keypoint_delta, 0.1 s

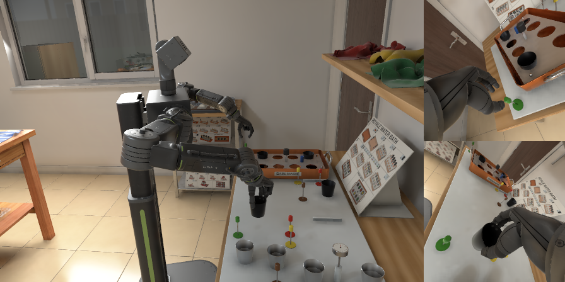R 119 555 908, -1 100 -1, 62 1 79, 48, tips 12 8 105, 21 68 105, 5 68 105, -8 35 47, -18 35 43. L 147 580 1611, -1 100 0, -100 -1 -3, 27, tips 13 -20 104, 20 -60 105, 5 -59 105, -8 -34 56, -18 -33 50. Base. Camera 709, -2 35 94, 100 6 0

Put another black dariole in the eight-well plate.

R521497571510500515491498492t500513499i499494499m500494499r500500500l500499501 L500500500505500500496500500t500501500i500500500m500500500r501500500l500500500 B500500500
